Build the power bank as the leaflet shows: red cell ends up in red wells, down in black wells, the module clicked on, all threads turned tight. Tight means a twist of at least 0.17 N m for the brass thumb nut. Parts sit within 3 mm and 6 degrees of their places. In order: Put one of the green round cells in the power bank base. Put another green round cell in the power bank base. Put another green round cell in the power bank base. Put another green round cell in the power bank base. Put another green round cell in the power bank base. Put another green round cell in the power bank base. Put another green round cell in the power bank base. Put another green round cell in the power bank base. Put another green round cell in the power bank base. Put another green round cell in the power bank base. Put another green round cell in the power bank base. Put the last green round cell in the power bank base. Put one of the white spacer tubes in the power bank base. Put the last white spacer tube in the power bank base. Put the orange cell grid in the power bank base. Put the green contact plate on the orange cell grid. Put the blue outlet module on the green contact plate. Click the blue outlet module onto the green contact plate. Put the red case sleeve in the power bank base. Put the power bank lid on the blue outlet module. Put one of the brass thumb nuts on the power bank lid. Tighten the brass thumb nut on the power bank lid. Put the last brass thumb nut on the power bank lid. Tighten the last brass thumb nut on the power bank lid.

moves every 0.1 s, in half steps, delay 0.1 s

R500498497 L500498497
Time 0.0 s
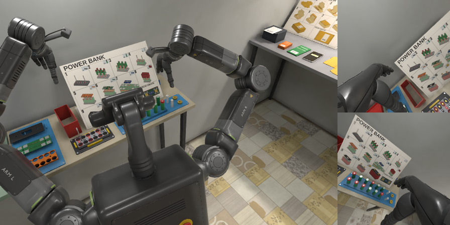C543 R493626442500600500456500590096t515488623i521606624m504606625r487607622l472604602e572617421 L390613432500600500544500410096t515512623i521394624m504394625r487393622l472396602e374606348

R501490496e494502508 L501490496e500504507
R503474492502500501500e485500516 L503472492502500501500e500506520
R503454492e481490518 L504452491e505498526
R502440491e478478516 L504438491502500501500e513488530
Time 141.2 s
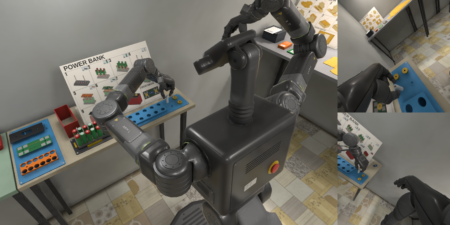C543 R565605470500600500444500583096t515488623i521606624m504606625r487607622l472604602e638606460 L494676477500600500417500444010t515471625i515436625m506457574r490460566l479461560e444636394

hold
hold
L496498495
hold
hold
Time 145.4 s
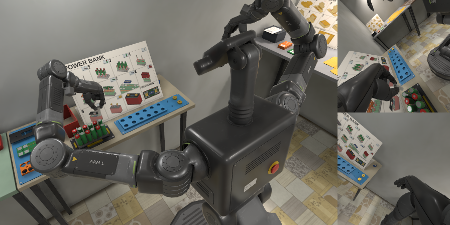C543 R565604470500600500444500583096t515488623i521606624m504606625r487607622l472604602e638606460 L421651423501600500417501444000t515463625i516442626m506455562r490457556l478458550e418628343

hold
L501500498
L501498498
hold
hold
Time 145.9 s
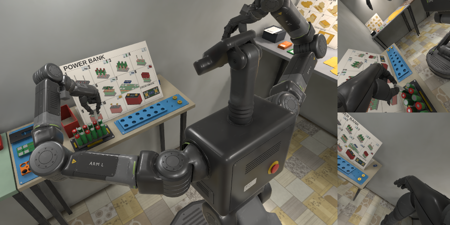C543 R565605470500600500444500583096t515488623i521606624m504606625r487607622l472604602e638606461 L420651422500600500417500444000t515463625i516442626m506455562r490457556l478458550e418628342

hold
L503498500
hold
L503498500
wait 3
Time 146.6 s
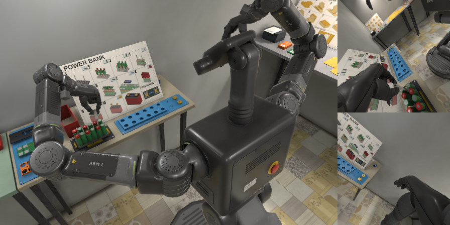C543 R565605470500600500444500583096t515488623i521606624m504606625r487607622l472604602e638606461 L420652422500600500417500444000t515463625i516442626m506455562r490457556l478458550e418628343

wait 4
L501502498
L501506498
L500508497
L500508497
L501508498
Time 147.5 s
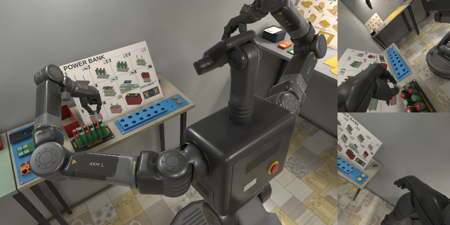C543 R565605470500600500444500583096t515488623i521606624m504606625r487607622l472604602e638606461 L420653422500600500417500444000t515463625i516442626m506455562r490457556l478458550e418629342

L501506498
hold
hold
hold
L501516498
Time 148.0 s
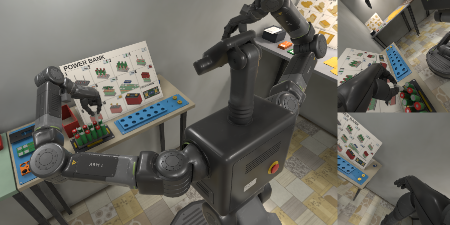C543 R565605470500600500444500583096t515488623i521606624m504606625r487607622l472604602e638606461 L420654422500600500417500444000t515463625i516442626m506455562r490457556l478458550e418629342

L502534497
L501548496
L500548497
L500544497
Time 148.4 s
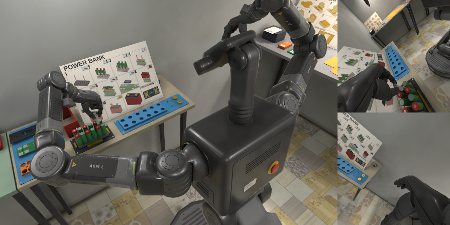C543 R565605470500600500444500583096t515488623i521606624m504606625r487607622l472604602e638606461 L420662422500600500417500444000t515463625i516442626m506455562r490457556l478458550e418633340

L502536497e500508490
L502520497
hold
hold
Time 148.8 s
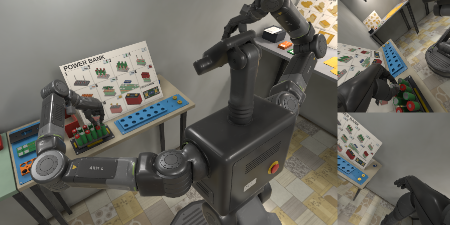C543 R565604470500600500444500583096t515488623i521606624m504606625r487607622l472604602e638606460 L420668422500600500417500444000t515463625i516442626m506455562r490457556l478458550e418634339

hold
L501502498
L501506498
L501508498
L501510498
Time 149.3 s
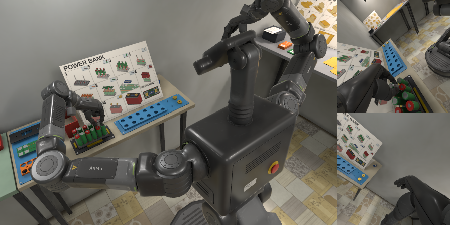C543 R565605470500600500444500583096t515488623i521606624m504606625r487607622l472604602e638606460 L420669422500600500417500444000t515463625i516442626m506455562r490457556l478458550e418635339

L501510498
L501510498
L501508498
L501510498
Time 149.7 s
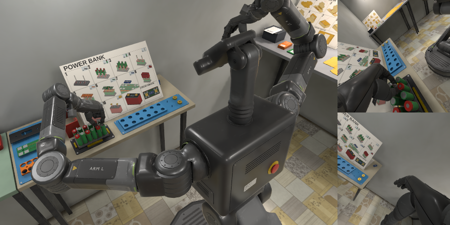C543 R565605470500600500444500583096t515488623i521606624m504606625r487607622l472604602e638606460 L420672422500600500417500444000t515463625i516442626m506455562r490457556l478458550e418636339

L501508498
hold
hold
Lt502488496
hold
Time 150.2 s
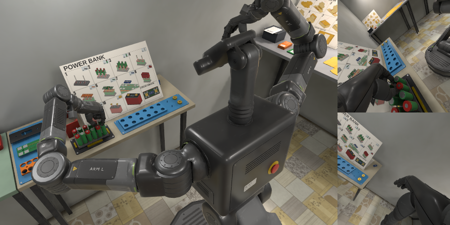C543 R565605470500600500444500583096t515488623i521606624m504606625r487607622l472604602e638606460 L420673422500600500417500444000t515463625i516442626m506455562r490457556l478458550e418636338

Lt501491498i501510497
Lt500497499i500503499
Lt499500500i500499500
Lt499501500
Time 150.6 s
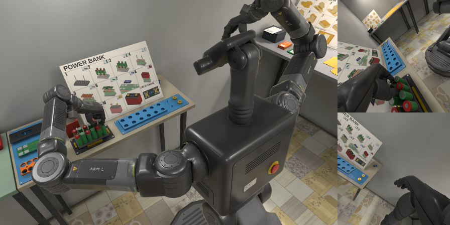C543 R565605470500600500444500583096t515488623i521606624m504606625r487607622l472604602e638606461 L420673422500600500417500444001t515464625i516441626m506455562r490457556l478458550e418636338

L501494498t500502500i500498500
L501474498t500502500i500498500
L501450498t500505499i499496499m500500502r500501501l500501501
L501422498i499497500r500501502l500501503
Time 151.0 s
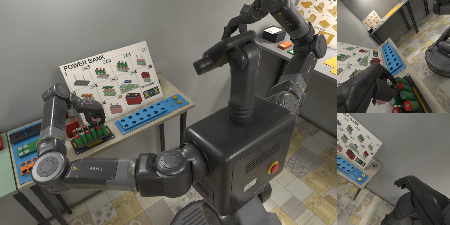C543 R565605470500600500444500583096t515488623i521606624m504606625r487607622l472604602e638606461 L420669422500600500417500444005t515467625i516438626m506455563r490457556l478459551e418635339

L501410498t500503500i499499500m500501507r500502506l501502506
L501434498t500501500m500501504r500501504l500500504
Li500501500m500501507r500502506l500500502
Lm500500505r500501505l500500502
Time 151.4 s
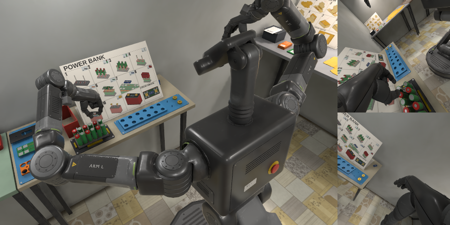C543 R565605470500600500444500583096t515488623i521606624m504606625r487607622l472604602e638606461 L420656422500600500417500444008t515469624i515437626m506456569r490459561l478460555e418631341

Lm500500505
L501498498
Lt500501500i500498500
Lt500510502i500488502m499499512
Lt500525502i503473502m498490532l500500501
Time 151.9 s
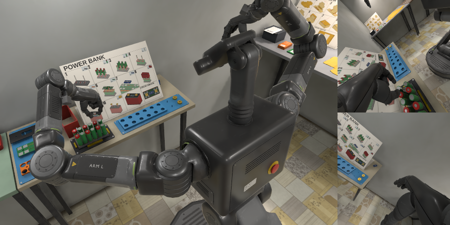C543 R565605470500600500444500583096t515488623i521606624m504606625r487607622l472604602e638606461 L420656422500600500417500444009t515470624i515436626m506457574r490460565l478460557e418631341

Lt500536500i506468500m497463548r500500501
Lt500533497i505471497m498442539l501500501
Li506482496m502453519l501500501
Lm503470502
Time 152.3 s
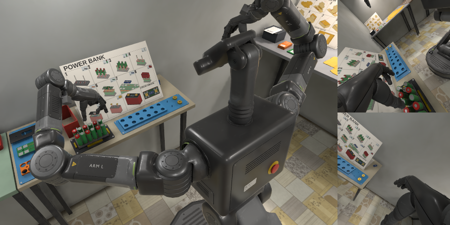C543 R565605470500600500444500583096t515488623i521606624m504606625r487607622l472604602e638606461 L420656422500600500417500444086t515507625i520400626m503413626r490460566l478460558e418631341

Lm502488499
Ll500501501
L495498494500486500500t500495501i500509501m500509500
L482498484500462500500t500489501i500515501m500512500e498494453
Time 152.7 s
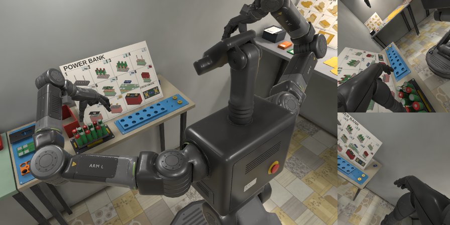C543 R565605470500600500444500583096t515488623i521606624m504606625r487607622l472604602e638606460 L420656422500600500418500443096t515512623i524394624m506394625r490460566l479461559e418631340

L471498476502444501500t500485501i500515501m500512500
L469496472503436500500t500494501i500501500m500501500
L468498473503434500500t500494501i500502501m500504500r500500499l500500499
L469498474503434500500t500498500i500503500m500502500r500500499l501500500
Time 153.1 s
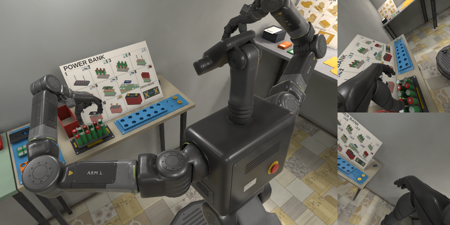C543 R565604470500600500444500583096t515488623i521606624m504606625r487607622l472604602e638607461 L415656418500600500440500420076t515499625i523409625m506407625r490460566l478461560e418630330

L469498474502434501500t500498499i500504500m500505500r499500500
L469498474500434500500t500499499i500502499m500504500r500500501
L469498474500436500500t500501500i500499500m500501500
L469498474503436500500t500495500i500503500m500503500r500500499l500500499
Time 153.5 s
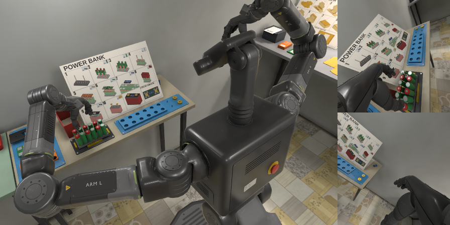C543 R565604470500600500444500583096t515488623i521606624m504606625r487607622l472604602e638607461 L408657413500600501487501401070t515497624i523411625m506411625r490460566l479461560e420630316

L469498474503434500500t500498500i500501500m500501500r500500499l500499500
L469500474503434500500l500499500
L471502476500436500500l500500501e507492478
L471504476500434500500e506492482
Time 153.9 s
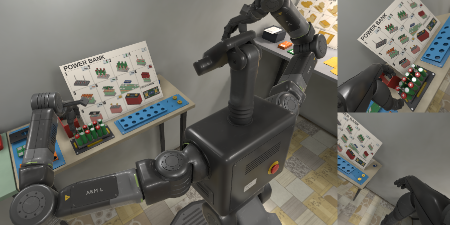C543 R565604470500600500444500583096t515488623i521606624m504606625r487607622l472604602e638607461 L402657408499600502530503405067t515494624i523412625m506412625r490460566l479460559e422629309

L462510471500448500500
L449518462500472500500
L430532447r500500501
L414544435
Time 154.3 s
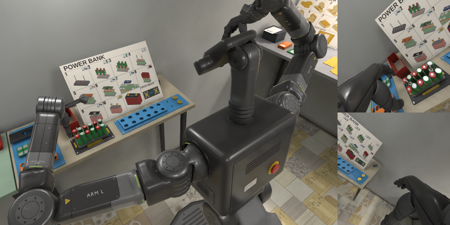C543 R565605470500600500444500583096t515488623i521606624m504606625r487607622l472604602e638606460 L393660402499600502557502418067t515495624i523412625m506412625r490460566l479461560e423629304

L407556427
L404560425
L415560436
L436556452
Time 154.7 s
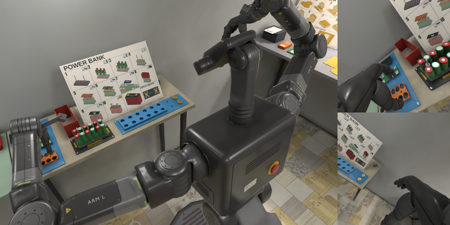C543 R565604470500600500444500583096t515488623i521606624m504606625r487607622l472604602e638606460 L374671388499600502557502418067t515495624i523412625m506412625r490460566l479461560e426631299

L462542471
hold
hold
hold
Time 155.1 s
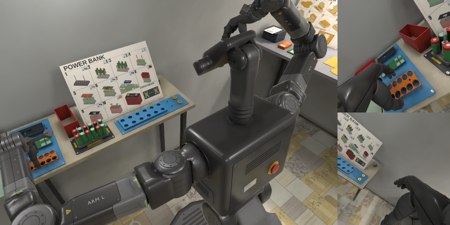C543 R564604470500600500444500583096t515488623i521606624m504606625r487607622l472604602e638606460 L367678382499600502557502418067t515495624i523412625m506412625r490460566l479461560e426631298

L503498500
hold
hold
hold
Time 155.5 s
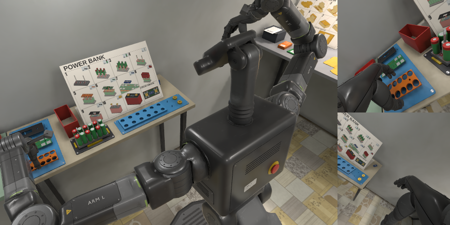C543 R565604470500600500444500583096t515488623i521606624m504606625r487607622l472604602e638606460 L367678383499600502557502418067t515495624i523412625m506412625r490460566l479461560e426631298

L502496501
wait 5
L503498502
hold
hold
hold
